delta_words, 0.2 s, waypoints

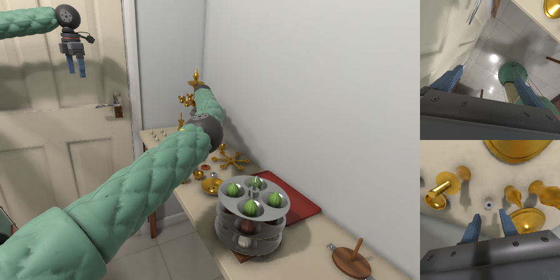R -10 446 1139, 5 98 17, -95 0 30, 39. L -557 163 998, 0 100 0, 73 0 -68, 110. Base. Camera 521, 3 40 91, 100 -6 0

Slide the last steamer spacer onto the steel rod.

R down 14 tipaway 0 L left 1 down 1 away 1
